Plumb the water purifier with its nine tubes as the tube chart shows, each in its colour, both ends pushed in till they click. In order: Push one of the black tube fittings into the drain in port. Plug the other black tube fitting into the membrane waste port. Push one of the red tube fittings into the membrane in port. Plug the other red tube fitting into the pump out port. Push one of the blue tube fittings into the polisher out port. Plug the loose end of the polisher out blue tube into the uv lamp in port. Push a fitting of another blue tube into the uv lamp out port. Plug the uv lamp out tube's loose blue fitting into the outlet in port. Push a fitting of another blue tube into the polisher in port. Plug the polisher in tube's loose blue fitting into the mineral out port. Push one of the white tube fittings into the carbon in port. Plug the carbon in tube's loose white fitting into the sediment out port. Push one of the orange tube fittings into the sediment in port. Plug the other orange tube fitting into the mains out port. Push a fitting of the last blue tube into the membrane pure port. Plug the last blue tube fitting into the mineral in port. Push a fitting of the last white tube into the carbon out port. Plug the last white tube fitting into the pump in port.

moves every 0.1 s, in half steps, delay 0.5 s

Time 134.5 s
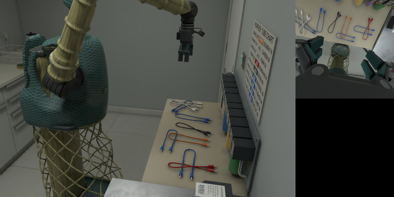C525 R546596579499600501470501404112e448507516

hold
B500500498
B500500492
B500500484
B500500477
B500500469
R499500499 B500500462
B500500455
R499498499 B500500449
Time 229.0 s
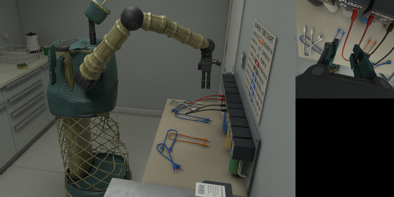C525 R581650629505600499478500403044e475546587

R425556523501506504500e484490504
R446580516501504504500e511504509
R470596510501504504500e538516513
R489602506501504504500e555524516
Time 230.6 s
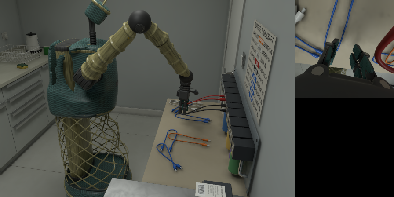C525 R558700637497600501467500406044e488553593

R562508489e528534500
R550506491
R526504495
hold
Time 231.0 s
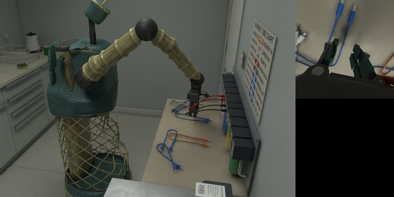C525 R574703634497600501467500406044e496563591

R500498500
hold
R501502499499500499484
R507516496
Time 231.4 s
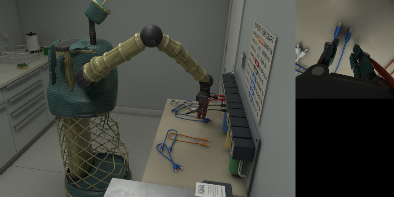C525 R586705631497600501467500406044e502571591

R511526494500500497500
R510528496500502497500
R504524499
R500522500
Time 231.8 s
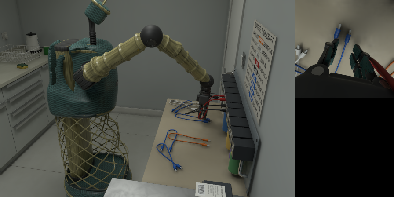C525 R587705631498600501467500406043e503571592

R500520500
R500512500
hold
hold
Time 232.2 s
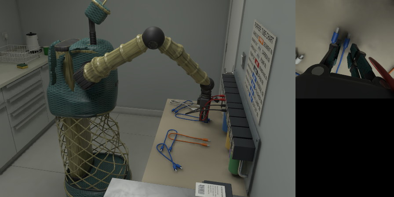C525 R589711630500600500466500406028e505574593

R499498501500500500472
R500500500
hold
hold
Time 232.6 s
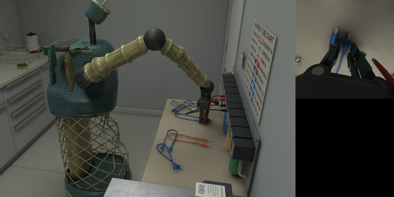C525 R589714630500600500466500406028e506575593

hold
hold
hold
hold
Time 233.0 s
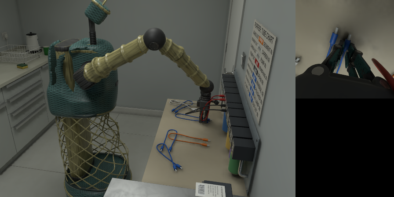C525 R589713630500600500466500406014e506575593

R499476499e489490491
R494450491e476476484
R485432473500498500500e461464471
R475426457e450458460
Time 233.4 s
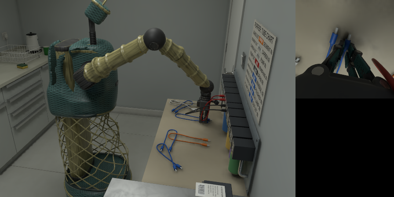C525 R589713630500600500466500406013e506575593

R471422447e443456453
R470416446500498500500e437456453
R469408457501496499500e433454460
R468400470e431452467
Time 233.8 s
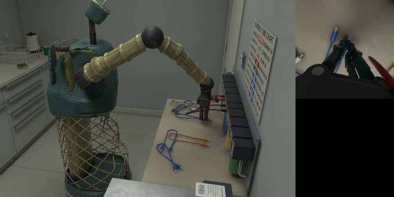C525 R587704627500600500466500406013e501570590

R472394486501500499500e434452475
R476396498500498500500e442458487
R482396504e448462495
R480396505500498503500e449464497
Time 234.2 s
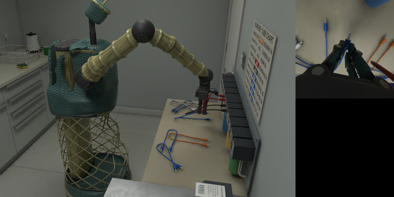C525 R582689618499600499469499405013e492563583

R476396501500498503500e449466497
R476398493500498500500e448468492
R478404477500496500500e446476485
R478412457e447484477
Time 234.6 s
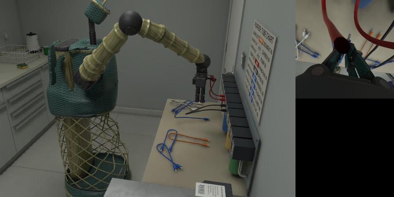C525 R576666615501600500470500405013e477553578

R477428433e448494464
R477444416500496500500e451500456
R476458406e453508451
R479476401499498501500e460514453
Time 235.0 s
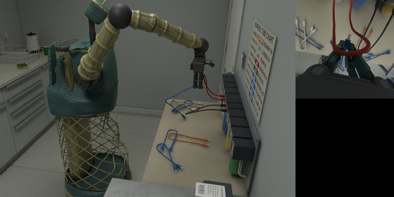C525 R571644614501600500472500404013e465545576

R483486399499498501500e467518454
R484484398499498501500e467518457
R481482398499498501500e468520459
R481484398e471522461
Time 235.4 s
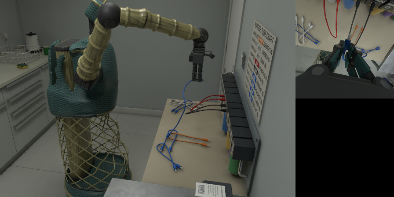C525 R565628595501600501474501403013e451544566

R483484399497498500500e471522464
R483482399497496500500e474520467
R483482399e478520469
R483484399499498501500e481522469
